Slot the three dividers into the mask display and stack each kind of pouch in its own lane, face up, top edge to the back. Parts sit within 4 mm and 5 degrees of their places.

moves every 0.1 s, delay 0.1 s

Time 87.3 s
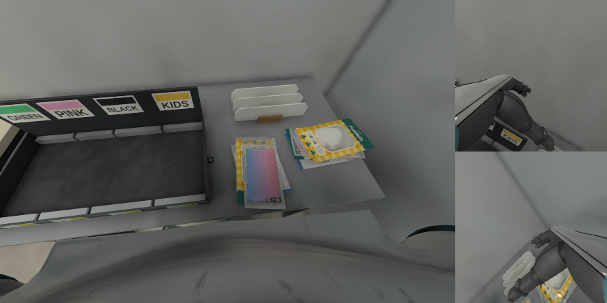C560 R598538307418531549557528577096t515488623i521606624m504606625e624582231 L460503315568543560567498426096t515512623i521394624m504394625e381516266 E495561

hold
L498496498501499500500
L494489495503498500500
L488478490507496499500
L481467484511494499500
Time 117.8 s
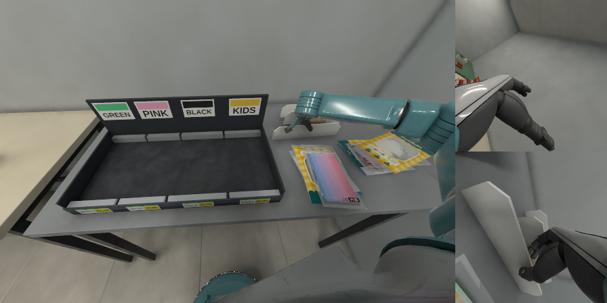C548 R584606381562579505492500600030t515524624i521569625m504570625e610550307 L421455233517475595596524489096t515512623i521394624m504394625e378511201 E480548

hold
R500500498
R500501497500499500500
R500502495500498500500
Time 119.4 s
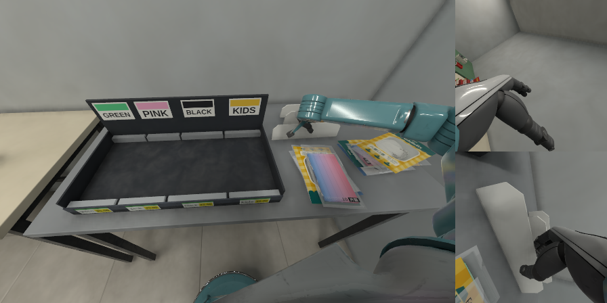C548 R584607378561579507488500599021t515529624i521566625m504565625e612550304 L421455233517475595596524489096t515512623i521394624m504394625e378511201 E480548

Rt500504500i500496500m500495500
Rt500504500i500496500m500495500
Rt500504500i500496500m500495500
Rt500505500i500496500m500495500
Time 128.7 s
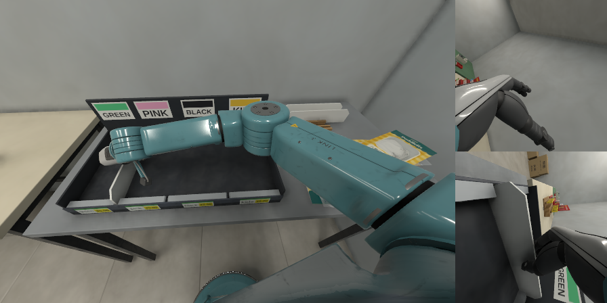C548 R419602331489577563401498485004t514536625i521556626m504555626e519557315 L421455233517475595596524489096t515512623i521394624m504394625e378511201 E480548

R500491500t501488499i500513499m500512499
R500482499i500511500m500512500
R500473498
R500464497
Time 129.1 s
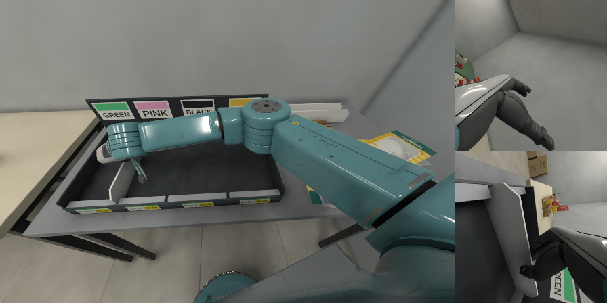C548 R419596331489577563401498485028t515525624i521568625m504568625e520553316 L421455233517475595596524489096t515512623i521394624m504394625e378511201 E480548

R500460496
R500467496e498479500
R500478497e500484500
R500489499
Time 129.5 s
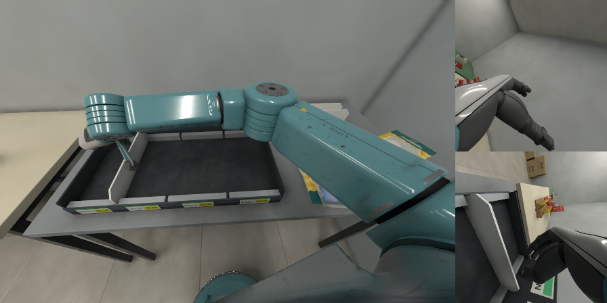C548 R419583330489577563401498485031t515524624i521569625m504570625e519546316 L421455233517475595596524489096t515512623i521394624m504394625e378511201 E480548

R500497500
hold
hold
R509501501500502500500
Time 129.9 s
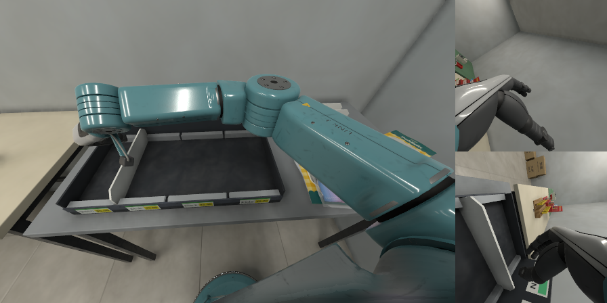C548 R419580329489577563401498485031t515524624i521569625m504570625e519544316 L421455233517475595596524489096t515512623i521394624m504394625e378511201 E480548

R519501503500504500500
R534502506500508500500
R548503508500511500500
R557504509500513500500
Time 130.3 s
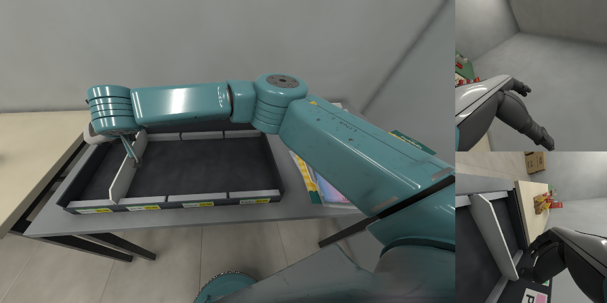C548 R428580331493577563400498491031t515524624i521569625m504570625e525545320 L421455233517475595596524489096t515512623i521394624m504394625e378511201 E480548

R560504510499514499500e542499513
R561504510499514499500e544498511
R562503511500514499500e545500508
R563504511500515499500e545501505
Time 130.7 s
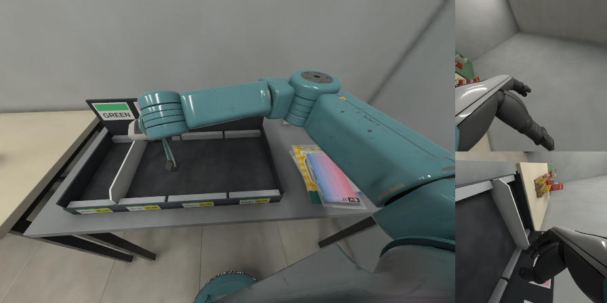C547 R457582336507577563401498513031t515524624i521569625m504570625e549546327 L421455233517475595596524489096t515512623i521394624m504394625e378511201 E480548

R562503512499515500500e544501501
R562504512499515499500e546501499
R562504513499515499500e545501495
R561504513500515499500e548501493
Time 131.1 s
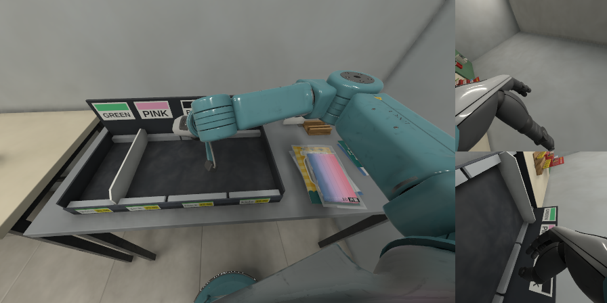C548 R484584341520578560406498534031t515524624i521569625m504570625e569546326 L421455233517475595596524489096t515512623i521394624m504394625e378511201 E480548

R561503514500515500500e546501488
R561503516499515499500e547501485
R561504517499515499500e546500481
R560504518500515500500e544500478
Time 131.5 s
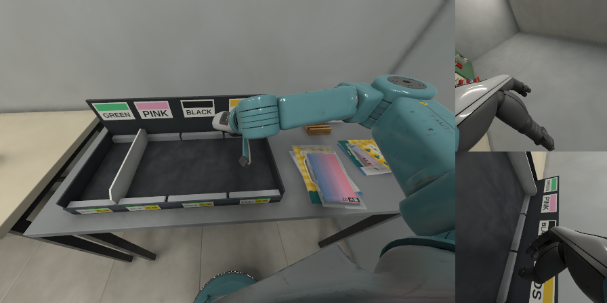C548 R511585347533578553416499554031t515524624i521569625m504570625e590547320 L421455233517475595596524489096t515512623i521394624m504394625e378511201 E480548

R559503519500516500500e542499476
R559504522499516499500e537499475
R558504524499516499500e533499475
R556504527500516500500e527498477
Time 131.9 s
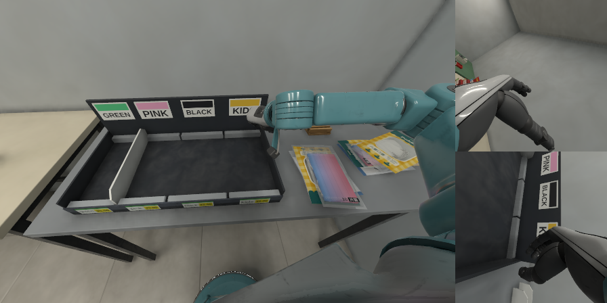C548 R537587356545578544431500572031t515524624i521569625m504570625e607547309 L421455233517475595596524489096t515512623i521394624m504394625e378511201 E480548

R555504530500516500500
R554503532500516500500
R554503534500516500500
R552503536500516500500
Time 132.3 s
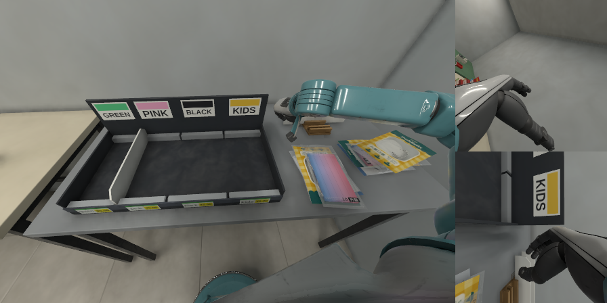C548 R561588369553579531450500587031t515524624i521569625m504570625e615546302 L421455233517475595596524489096t515512623i521394624m504394625e378511201 E480548

R551504538500516500500
R550504540500516500500
R549503540500516500500
R546503539501516499500e487499514
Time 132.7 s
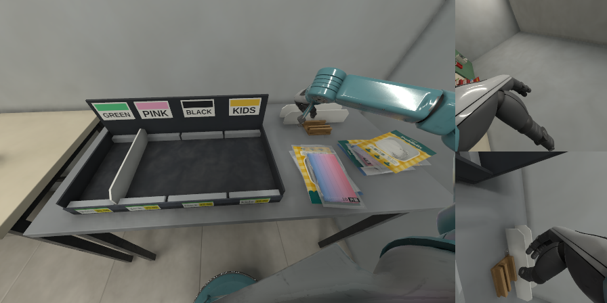C548 R584590385559579516473501596031t515524624i521569625m504570625e613547303 L421455233517475595596524489096t515512623i521394624m504394625e378511201 E480548

R541503536501514499500
R530501528501510500500
R518501518500506500500
R507501509
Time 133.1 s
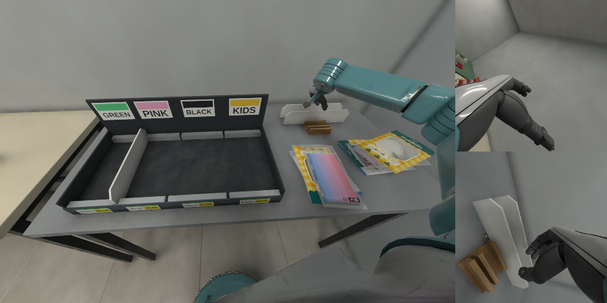C548 R599591398561579506490500600031t515524624i521569625m504570625e609547308 L421455233517475595596524489096t515512623i521394624m504394625e378511201 E480548

R501500503501501500500
hold
hold
hold
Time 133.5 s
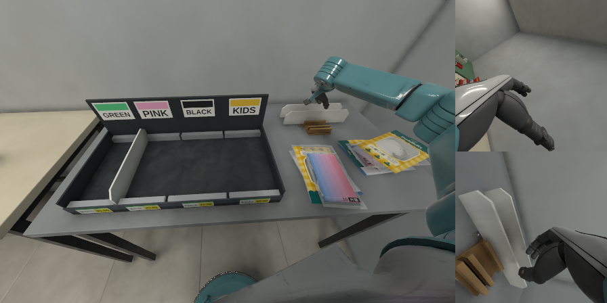C548 R601591400561579504493500600031t515524624i521569625m504570625e607547309 L421455233517475595596524489096t515512623i521394624m504394625e378511201 E480548

hold
R499507500t500502500i500498500m500497500
R499515501t500504500i500496500m500495500
R499523501500499499500i500496500m500495500
R499527501t500504500i500496500m500495500
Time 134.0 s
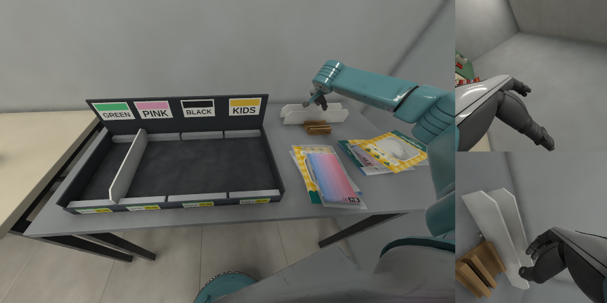C548 R601594400561579505493500600027t515526624i521568625m504567625e607548310 L421455233517475595596524489096t515512623i521394624m504394625e378511201 E480548

R499524500500500500500t500503500i500496500m500495500
R500517500t500503500i500496500m500495500
R500509500t500503500i500495500m500495500
Rt500503500i500495500m500495500
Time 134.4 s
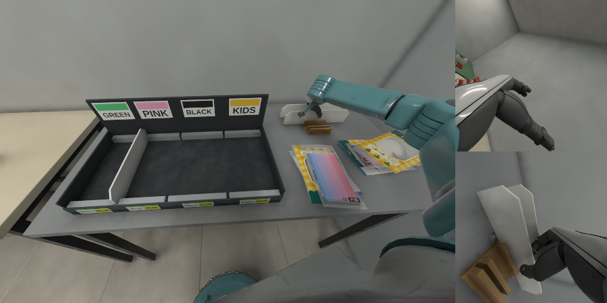C548 R601604400562579505492500600016t516530624i521562625m504560625e605552310 L421455233517475595596524489096t515512623i521394624m504394625e378511201 E480548

Rt500503500i500495500m500495500
Rt499503500i500495500m500494500
Rt499504500i500495500m500494500
Rt500504500i500495500
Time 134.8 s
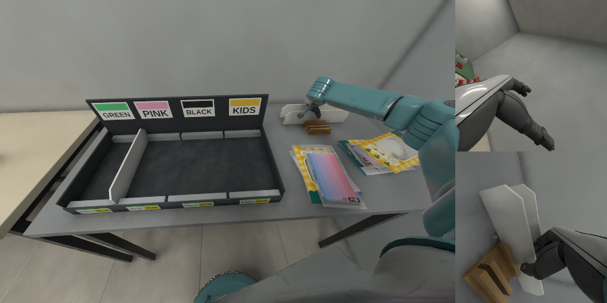C548 R601605400562579505492500600006t515534624i521556626m504554626e606552310 L421455233517475595596524489096t515512623i521394624m504394625e378511201 E480548

Rt500504501i500495500
Rt501504499i499497499m501498499
Rt501509497i499495497m501496498
Rt502515493i499491495m501494496
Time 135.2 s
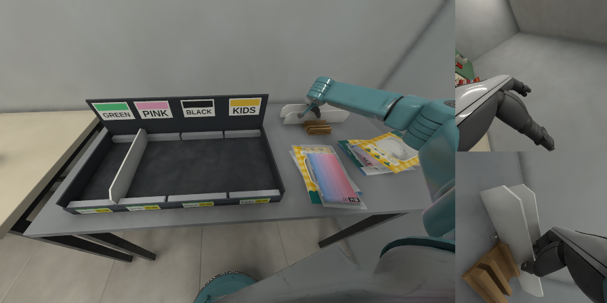C548 R601605400562579505492500600002t515535625i521552626m504552626e606552310 L421455233517475595596524489096t515512623i521394624m504394625e378511201 E480548

hold
Rt501515495i499490497m500493497
Ri499491497
hold
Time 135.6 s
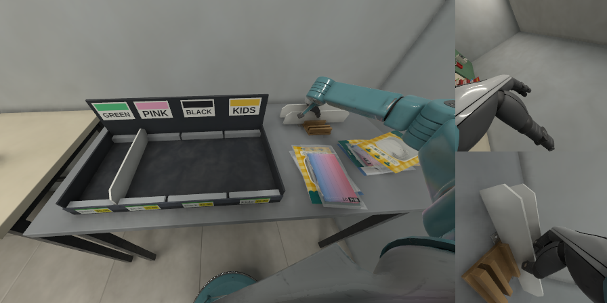C548 R601605400562579505492500600000t515536623i521552625m505551625e606552310 L421455233517475595596524489096t515512623i521394624m504394625e378511201 E480548

R500497500
R500493500
R500486500
R500479499
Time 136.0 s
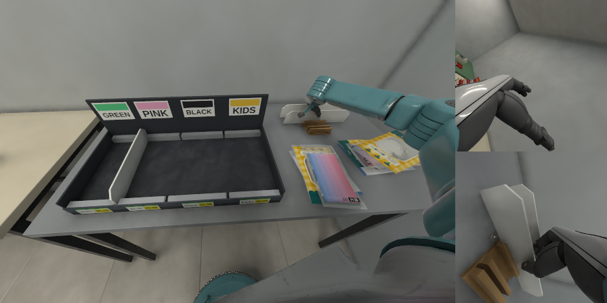C548 R601603400562579505492500600000t515536624i521551625m504551626e606551310 L421455233517475595596524489096t515512623i521394624m504394625e378511201 E480548

R499471500
R500466500
R500470500e501488500
R500478500
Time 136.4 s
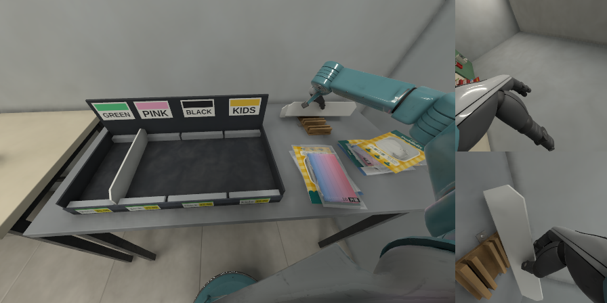C548 R601590400561579505492500600000t515536624i521551625m504551626e607547309 L421455233517475595596524489096t515512623i521394624m504394625e378511201 E480548

R500488500
hold
R500499500
hold
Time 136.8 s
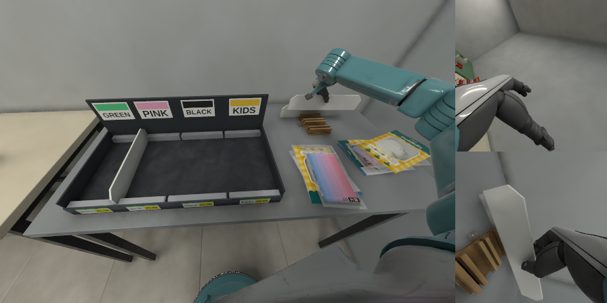C548 R601586400562579505492500600000t515536624i521551625m504551626e607546309 L421455233517475595596524489096t515512623i521394624m504394625e378511201 E480548

hold
R495499496500499500500
R488497490500497500500
R477494480500493500500
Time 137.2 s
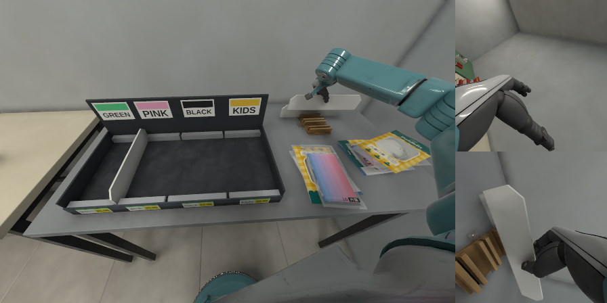C548 R600586400562579505492500600000t515536624i521552625m504551626e607546309 L421455233517475595596524489096t515512623i521394624m504394625e378511201 E480548

R467492471500490500500
R459491465500488500500
R454491462499487500500
R452493461499487500500
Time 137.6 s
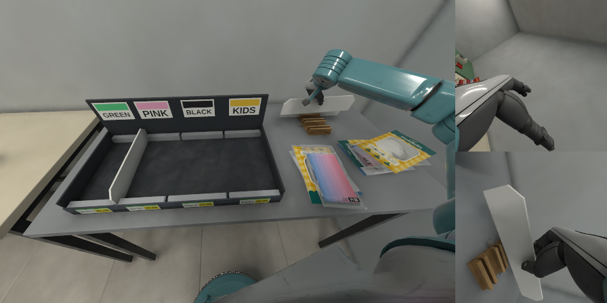C548 R587583389560578514478499598000t515536624i521552625m504551626e612545305 L421455233517475595596524489096t515512623i521394624m504394625e378511201 E480548

R451495461499486500500e502495498
R451496462499486500500
R450496463500486500500
R449498465500486500500
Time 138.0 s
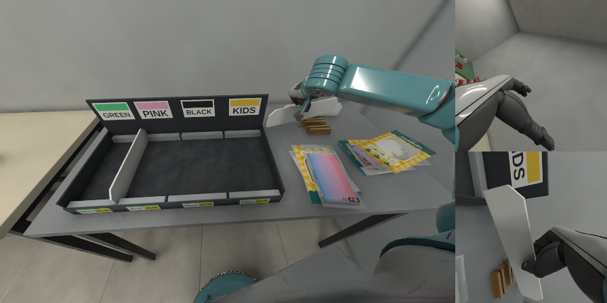C548 R563580370556578528456500590000t515536624i521552625m504551626e612544304 L421455233517475595596524489096t515512623i521394624m504394625e378511201 E480548

R447499467499485500500
R446499469499485500500e478497520
R446499471499485500500e473496522
R445500472500484500500e469498523
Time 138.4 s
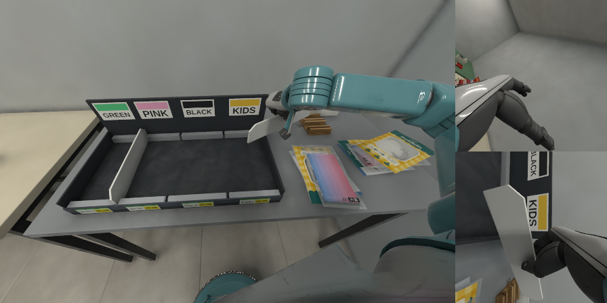C548 R543580358550578538439500579000t515536624i521552625m504551626e606544310 L421455233517475595596524489096t515512623i521394624m504394625e378511201 E480548

R445500474500483500500e466499522
R445499476500483500500e462499521
R444499477500483500500e459499520
R443500478500482500500e460500518
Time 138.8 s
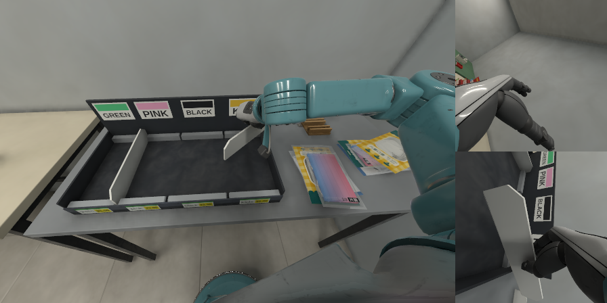C548 R516580345538578550420500560000t515536624i521552625m504551626e587543322 L421456233517475595596524489096t515512623i521394624m504394625e378511201 E480548

R443500479499481500500e459500514
R443500481499480500500e462500511
R443500483500479500500e463500508
R443501485501478500500e464501505
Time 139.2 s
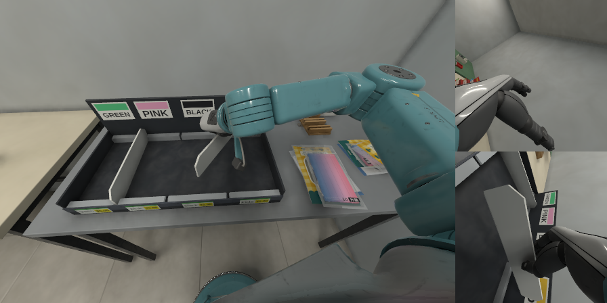C548 R494579338525578557408501538000t515536624i521552625m504551626e573543326 L421455233517475595596524489096t515512623i521394624m504394625e378511201 E480548

R443500486500478500500e466501503
R444501488500478500500e469502502
R446503491500478501500e471503500
R457510496500481501500
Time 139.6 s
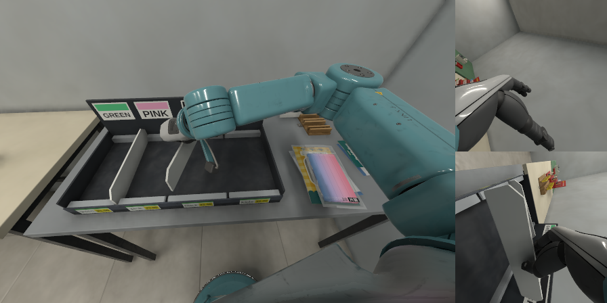C547 R465580331503578563400502502000t515536624i521552625m504551626e554543327 L421455233517475595596524489096t515512623i521394624m504394625e378511201 E480548

R469516500500486501500
R483523504500493500500
R493527507500497500500
R499524506
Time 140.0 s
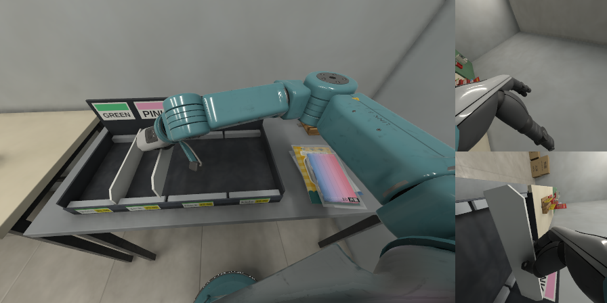C548 R453588331492578562401502486000t515536624i521552625m504551626e549549327 L421455233517475595596524489096t515512623i521394624m504394625e378511201 E480548

R501516505
R501508502
Rt500515495i499492497
hold
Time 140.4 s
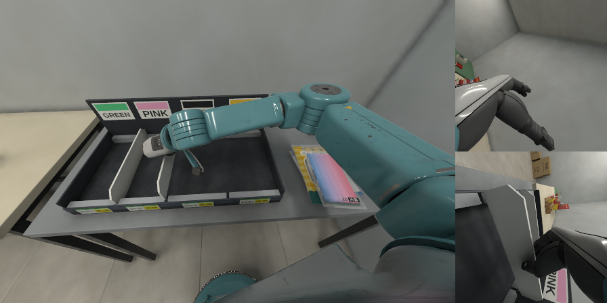C548 R453594332492578562401501485000t515536624i521552625m504551626e550552326 L421455233517475595596524489096t515512623i521394624m504394625e378511201 E480548

R500500500
hold
hold
hold
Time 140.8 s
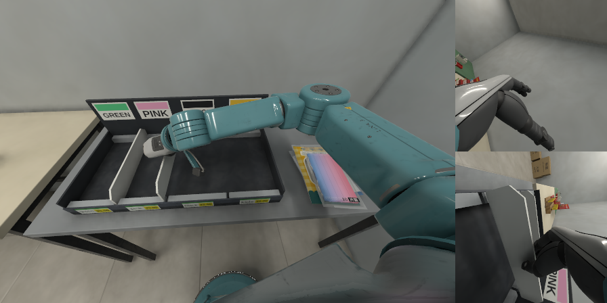C548 R453594332492578562401501485000t515537624i521552626m504551626e550552326 L421455233517475595596524489096t515512623i521394624m504394625e378511201 E480548

R500501501
R499502502500499500500
R499503503500498500500
R500503503500498499500
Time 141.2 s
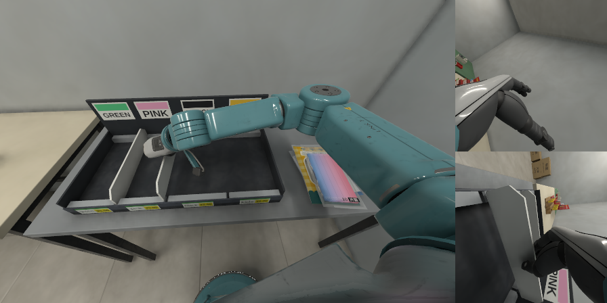C548 R453595333491578562401501484000t515537624i521552626m504551626e550553326 L421455233517475595596524489096t515512623i521394624m504394625e378511201 E480548

R500504502
R500505502
R500506502
R500505501
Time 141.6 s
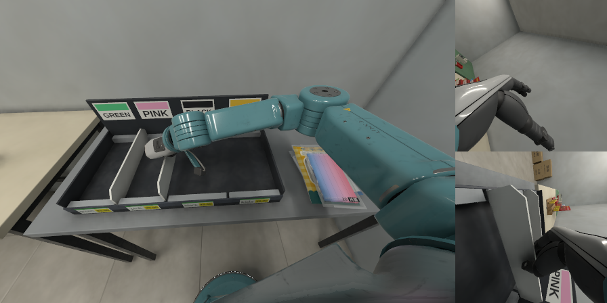C548 R453597333491578562402502483000t515537624i521552626m504551626e550554326 L421455233517475595596524489096t515512623i521394624m504394625e378511201 E480548

R500505501
R500505501
R500505501
R500505502
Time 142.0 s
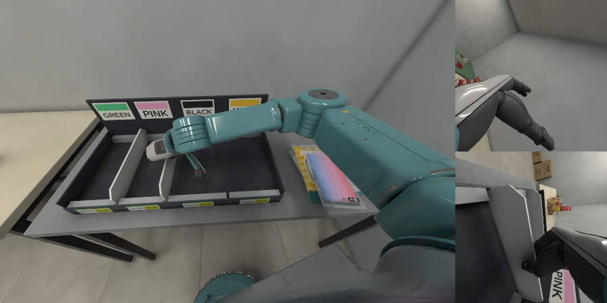C547 R453599333491578562402502483000t515537624i521552626m504551626e550555326 L421455233517475595596524489096t515512623i521394624m504394625e378511201 E480548

R500506502
R500506502
R500506503
R500506503
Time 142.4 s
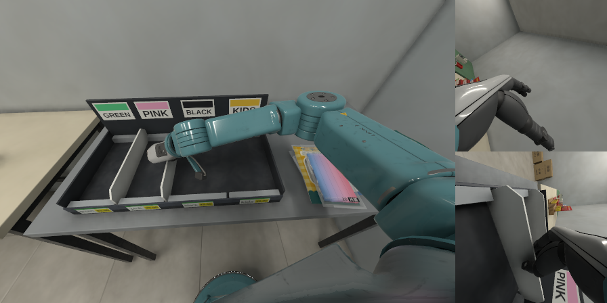C547 R453601333491578562402502482000t515537624i521552626m504551626e550556326 L421455233517475595596524489096t515512623i521394624m504394625e378511201 E480548

R500506502
R500505502
R500503501
hold
hold
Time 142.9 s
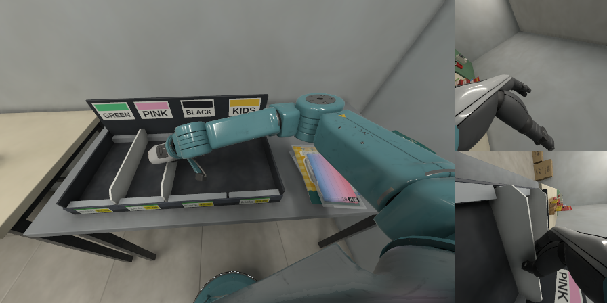C547 R452602334491578562402502483001t515536624i521552626m504551626e550557326 L421455233517475595596524489096t515512623i521394624m504394625e378511201 E480548

Rt500509497i500495498m500496498
R500502501t500502500i500499500m500499500
Rt500499500i500501500m500501500
Rt500499500i500502500m500502500
R501501501t500498500i500502500m500502500
Rt500498500i500503500m500503500
R500496500t500493500i500509500m500510500
R499491500t500488500i500515500m500512499e500491502
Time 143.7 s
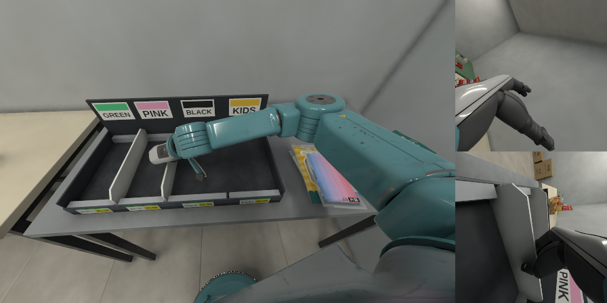C548 R453603334491578562402502483006t515534625i521555626m504554626e551557326 L421455233517475595596524489096t515512623i521394624m504394625e378511201 E480548

R500482499m500512499
R500473498t500495500m500509500
R500464496
R500460495
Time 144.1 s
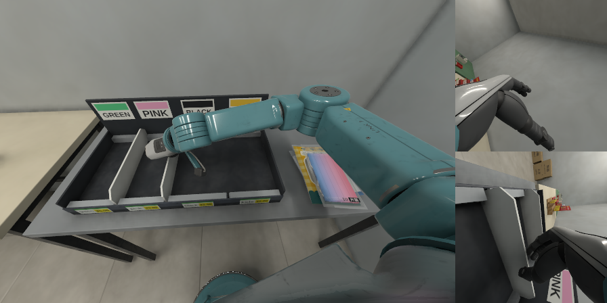C548 R453595333491578562402502483031t515523625i521569626m504568625e551552326 L421455233517475595596524489096t515512623i521394624m504394625e378511201 E480548

R500467496
R500478498
R500489499
hold
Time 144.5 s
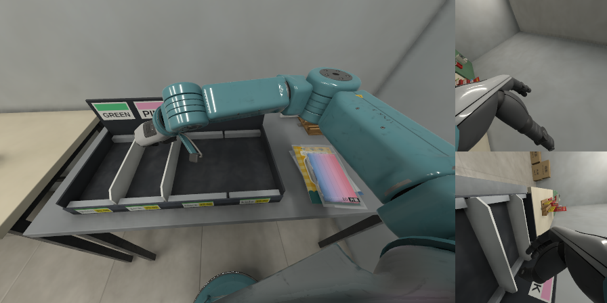C548 R453581332491578562402502483032t515523625i521570626m504570626e550544327 L421455233517475595596524489096t515512623i521394624m504394625e378511201 E480548

hold
R500500500
R501500500
R507500502500502500500e508497501
R516501505500504500500e514497501
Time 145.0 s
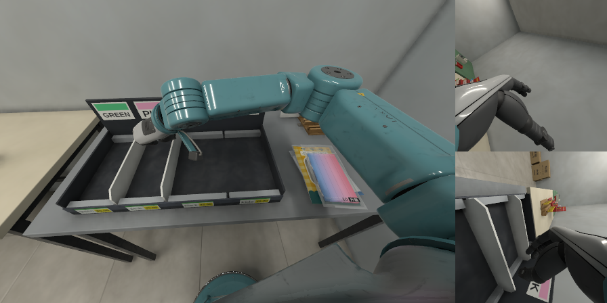C548 R453580332491578562401502483032t515523625i521570626m504570626e550544327 L421455233517475595596524489096t515512623i521394624m504394625e378511201 E480548

R531502509500508500500
R543503512499511500500
R551503514499513501500
R555503515500515500500
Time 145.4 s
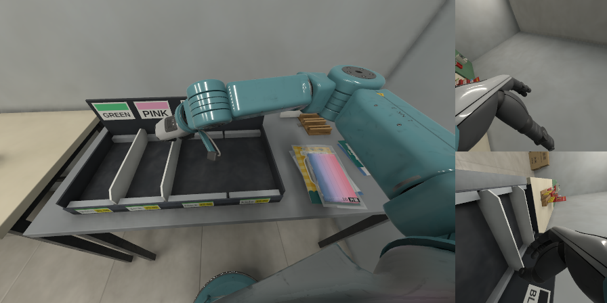C548 R471582337500578562400501498032t515523625i521570626m504570626e565544327 L421455233517475595596524489096t515512623i521394624m504394625e378511201 E480548

R557503516500516500500e545499492
R557503516500515500500
R557503516500515499500
R557503516500515499500
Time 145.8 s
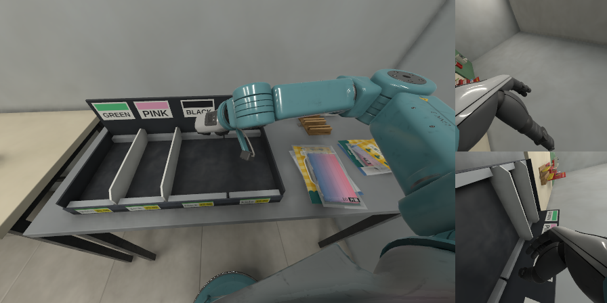C548 R493583343512578561402501518032t515523625i521570626m504570626e580545324 L421455233517475595596524489096t515512623i521394624m504394625e378511201 E480548

R556504517500516500500
R556503518500516500500e540499477
R556503518500516500500e538497475
R556503519500516500500
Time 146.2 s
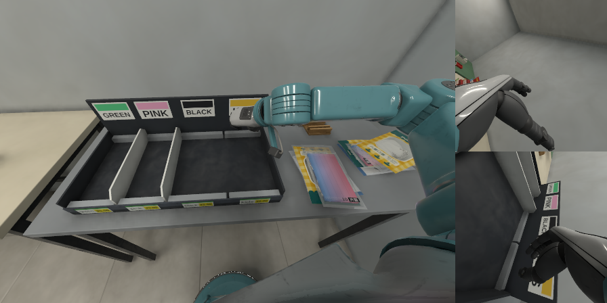C548 R522584352527578556410500543032t515523625i521570626m504570626e603545313 L421455233517475595596524489096t515512623i521394624m504394625e378511201 E480548

R556504520500516500500
R555503522500516500500
R555503523500517500500
R553503526500517500500
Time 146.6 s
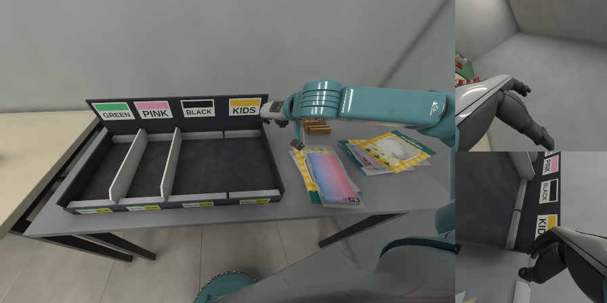C548 R546586361540579547423500564032t515523625i521570626m504570626e615546301 L421455233517475595596524489096t515512623i521394624m504394625e378511201 E480548

R551504530500517500500
R549504533500518500500
R547503537500518500500
R544503541500518500500e494498508
